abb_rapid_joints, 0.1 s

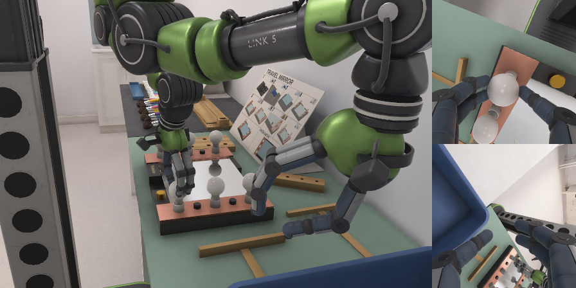R joints 58 17 88 0 -105 149, 260 -593 283, -58 29 -76, -68 34 65, 31, tips 0 -24 145, 12 23 146, -12 23 146. L joints -71 10 70 -1 -105 -4, 219 -175 101, 6 -24 -97, -27 93 -25, 37, tips 0 27 145, 12 -27 147, -12 -27 146. Torso joints 837. Base. Camera 90 -908 505, 27 89 -37, 96 -28 3
T_ROB_R: MoveAbsJ [57.7,16.8,87.8,-0.1,-104.7,148.5], vmax, fine, tool0;
T_ROB_R: g_MoveTo 30.7;
T_ROB_R: Set_thumb [0.0,-24.4,145.1];
T_ROB_R: Set_index [11.5,23.4,146.3];
T_ROB_R: Set_middle [-11.5,23.3,146.2];
T_ROB_L: MoveAbsJ [-70.6,9.8,69.6,-1.2,-104.8,-3.6], vmax, fine, tool0;
T_ROB_L: g_MoveTo 37.2;
T_ROB_L: Set_thumb [0.0,27.4,144.9];
T_ROB_L: Set_index [11.5,-27.0,146.7];
T_ROB_L: Set_middle [-11.5,-26.8,146.4];
Set_torso [836.8];
Set_base [0.0,0.0,0.0];

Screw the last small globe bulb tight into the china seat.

T_ROB_R: g_MoveTo 30.5;
T_ROB_R: Set_index [11.5,24.2,146.2];
T_ROB_R: Set_middle [-11.5,23.1,146.1];
T_ROB_L: MoveAbsJ [-71.7,9.5,70.0,-14.7,-100.3,-34.9], vmax, fine, tool0;
T_ROB_L: g_MoveTo 22.5;
T_ROB_L: Set_thumb [0.0,13.6,141.4];
T_ROB_L: Set_index [11.5,-14.4,143.8];
T_ROB_L: Set_middle [-11.5,-14.3,143.6];
Set_base [0.0,-0.1,0.0];
